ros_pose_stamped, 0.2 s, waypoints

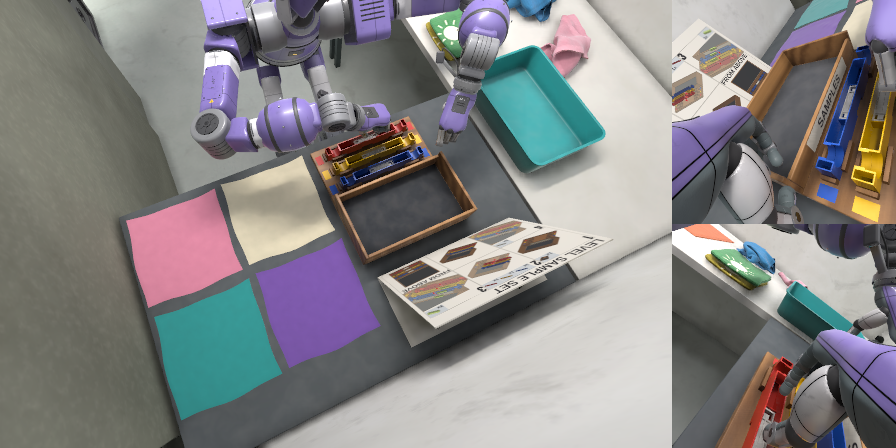R 435 126 74, -2 18 -98, -13 97 18, 22, tips 15 20 125, 15 69 126, 6 44 74, -10 40 66. L 522 282 108, 2 2 -100, -83 56 0, 14, tips 17 -26 107, 17 -67 108, 7 -44 74, -10 -40 66. Base. Camera 938 -177 933, -29 13 -95, 30 95 4
right_pose: {position: {x: 0.4345, y: 0.1263, z: 0.0738}, orientation: {x: 0.068, y: -0.993, z: -0.093, w: 0.006}}
right_gripper: {position: 0.0216}
right_thumb: {thumb_x: 0.0149, thumb_y: 0.0200, thumb_z: 0.1251}
right_index: {index_x: 0.0152, index_y: 0.0693, index_z: 0.1255}
right_middle: {middle_x: 0.0065, middle_y: 0.0438, middle_z: 0.0743}
right_ring: {ring_x: -0.0102, ring_y: 0.0403, ring_z: 0.0659}
left_pose: {position: {x: 0.5223, y: 0.2822, z: 0.1078}, orientation: {x: -0.471, y: 0.882, z: 0.006, w: 0.016}}
left_gripper: {position: 0.0142}
left_thumb: {thumb_x: 0.0174, thumb_y: -0.0263, thumb_z: 0.1066}
left_index: {index_x: 0.0171, index_y: -0.0673, index_z: 0.1082}
left_middle: {middle_x: 0.0066, middle_y: -0.0438, middle_z: 0.0736}
left_ring: {ring_x: -0.0100, ring_y: -0.0402, ring_z: 0.0658}
base: {forward: 0.0000, left: 0.0000, turn_left: 0.000}

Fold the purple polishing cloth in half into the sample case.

right_pose: {position: {x: 0.4350, y: 0.1263, z: 0.0788}, orientation: {x: 0.068, y: -0.993, z: -0.093, w: 0.006}}
right_gripper: {position: 0.0184}
right_thumb: {thumb_x: 0.0148, thumb_y: 0.0228, thumb_z: 0.1245}
right_index: {index_x: 0.0151, index_y: 0.0692, index_z: 0.1255}
right_middle: {middle_x: 0.0064, middle_y: 0.0432, middle_z: 0.0740}
right_ring: {ring_x: -0.0102, ring_y: 0.0403, ring_z: 0.0660}
left_pose: {position: {x: 0.5218, y: 0.2820, z: 0.1071}, orientation: {x: -0.471, y: 0.882, z: 0.006, w: 0.016}}
left_gripper: {position: 0.0154}
left_thumb: {thumb_x: 0.0174, thumb_y: -0.0264, thumb_z: 0.1065}
left_index: {index_x: 0.0171, index_y: -0.0673, index_z: 0.1081}
left_middle: {middle_x: 0.0066, middle_y: -0.0438, middle_z: 0.0725}
left_ring: {ring_x: -0.0100, ring_y: -0.0402, ring_z: 0.0659}
base: {forward: 0.0001, left: -0.0002, turn_left: 0.001}
